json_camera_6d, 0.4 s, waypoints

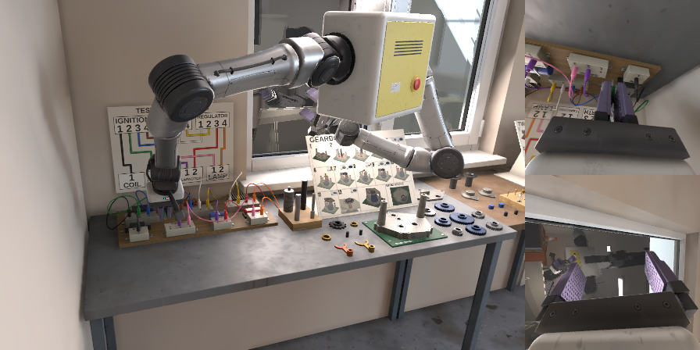R 158 -251 1449, -73 -63 26, 12 -49 -86, 94. L -284 105 1205, -19 71 68, -93 10 -36, 9. Base. Camera 1411, 3 -94 -35
{"right": {"position": [0.158, -0.251, 1.449], "rotation": [-0.669, 0.603, -0.434, 0.118, -0.491, -0.863], "gripper": 0.094}, "left": {"position": [-0.284, 0.105, 1.205], "rotation": [0.322, 0.698, -0.640, -0.928, 0.100, -0.359], "gripper": 0.009}, "base": [0.000, 0.000, 0.000]}

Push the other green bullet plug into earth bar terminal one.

{"right": {"position": [0.158, -0.251, 1.450], "rotation": [-0.669, 0.603, -0.434, 0.118, -0.491, -0.863], "gripper": 0.094}, "left": {"position": [-0.279, 0.125, 1.249], "rotation": [0.254, 0.830, -0.496, -0.940, 0.092, -0.328], "gripper": 0.000}, "base": [0.000, 0.000, 0.000]}
